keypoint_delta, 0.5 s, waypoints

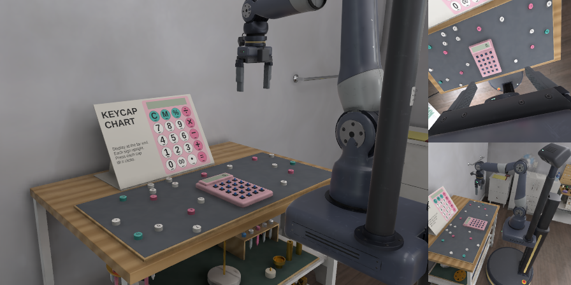R 126 135 1188, 0 100 0, 75 0 66, 110. Base. Camera 474, 0 26 97, 100 -1 0

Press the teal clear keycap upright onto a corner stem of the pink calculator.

R501500500500499499500500499 B506501510
